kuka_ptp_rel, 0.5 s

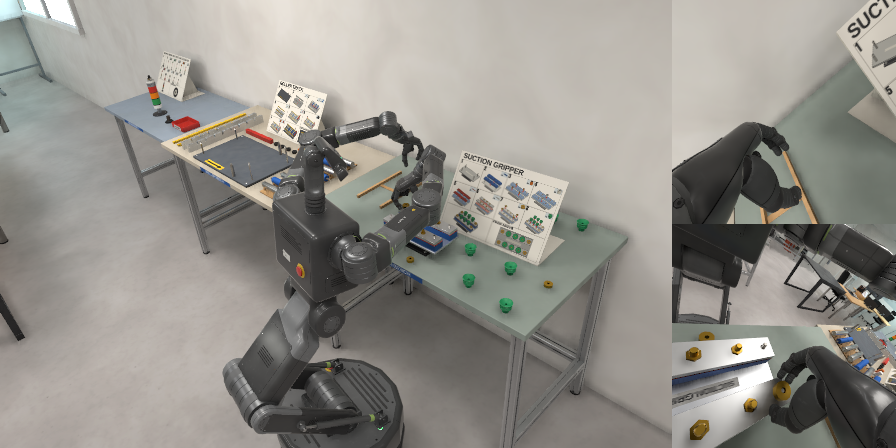R joints 99 -11 -84 38 125 -97 -89, 480 128 952, 0 -1 -100, -79 61 0, 37, tips 15 20 124, 24 73 125, 6 73 125, -10 40 66, -21 39 59. L joints 111 46 -88 85 73 -77 46, 618 262 1043, 0 0 -100, -100 -9 0, 53, tips 15 -13 124, 23 -81 125, 7 -81 125, -10 -40 66, -21 -39 59. Torso joints 226. Base. Camera -577 -1288 2066, 39 74 -55, 85 -52 -11

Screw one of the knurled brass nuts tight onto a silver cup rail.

R: PTP_REL {A1 -0.04, A2 0.13, A3 0.02, A4 0.21, A5 -0.03, A6 0.05, A7 0.06}
R: GRIP(29.4)
R: SET_thumb({thumb_x 0.1, thumb_y 3.9, thumb_z 0.0})
R: SET_index({index_x 0.0, index_y -4.0, index_z 0.0})
R: SET_middle({middle_x 0.0, middle_y -5.0, middle_z 0.0})
